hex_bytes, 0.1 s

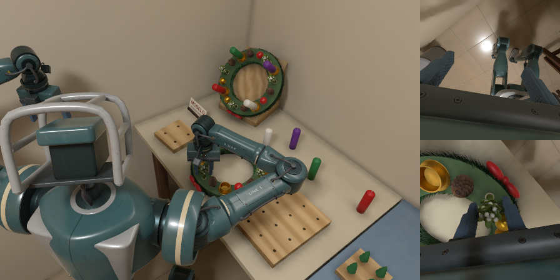R -4 848 740, 1 100 -1, -100 1 0, 39. L -488 632 756, 0 100 0, 98 0 -19, 110. Base. Camera 1716, 1 68 73, 100 -2 0

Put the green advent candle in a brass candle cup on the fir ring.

8017FF7A3800800800A4C800800800800800800000800800800
